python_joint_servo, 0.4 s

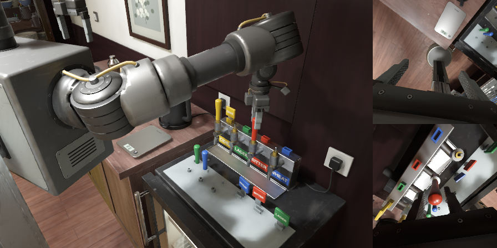R joints 106 40 -123 79 -70 16 9, 587 -406 260, 0 0 -100, -87 -50 0, 41. L joints 170 15 -144 121 -32 54 -172, 383 185 559, 0 0 -100, 0 -100 0, 110. Torso joints 937. Base. Camera -228 -616 766, 72 45 -53, 50 -86 -4
right.servo_j([1.852, 0.697, -2.152, 1.376, -1.216, 0.285, 0.149])
right.gripper.move(0.041)
left.servo_j([2.959, 0.263, -2.510, 2.120, -0.566, 0.949, -3.009])
left.gripper.move(0.110)
torso.move(0.937)
base.move(0.000, 0.000, 0.000)

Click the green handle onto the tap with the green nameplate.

right.servo_j([1.943, 0.673, -2.117, 1.431, -1.303, 0.327, 0.220])
left.servo_j([2.960, 0.264, -2.512, 2.119, -0.567, 0.951, -3.012])
